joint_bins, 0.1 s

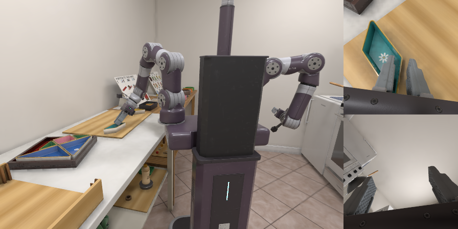R joints 107 29 41 123 -78 -88 13, 193 -496 88, 88 -47 -9, 46 77 44, 94. L joints 30 0 59 91 116 -48 130, 271 480 45, -29 60 -74, 94 34 -10, 24. Torso joints 656. Base. Camera -769 286 382, 95 -12 -27, -12 -99 0

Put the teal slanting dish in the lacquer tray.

128 128 128 128 128 128 128 255 128 127 128 129 127 129 127 0 128 128 128 128
